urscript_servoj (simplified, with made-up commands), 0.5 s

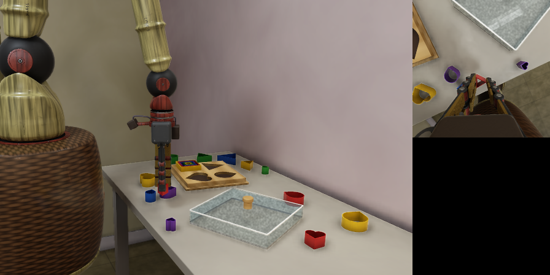R joints 19 4 44 121 2 11 8, 346 -107 80, 0 0 -100, -48 -88 0, 26. Torso joints 332. Base. Camera -90 -1054 446, 51 83 -22, 86 -52 2
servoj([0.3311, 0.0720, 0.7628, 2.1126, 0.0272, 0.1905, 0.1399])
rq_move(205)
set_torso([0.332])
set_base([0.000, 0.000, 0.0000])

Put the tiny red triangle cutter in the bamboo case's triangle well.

servoj([0.1110, 0.1516, 0.6828, 1.9745, 0.0157, 0.3328, 0.4349])
rq_move(210)
set_base([0.000, 0.000, -0.0001])
